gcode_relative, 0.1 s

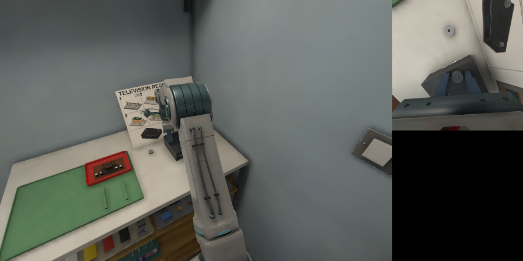R 646 -106 927, 0 0 -100, 94 -34 0, 34. Base. Camera -1 108 1483, 69 -39 -61, -49 -87 0

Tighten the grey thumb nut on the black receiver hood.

G91 G1 X-0.1 Y-0.2 Z0.4 A0.0 B0.0 C12.3 S33.5
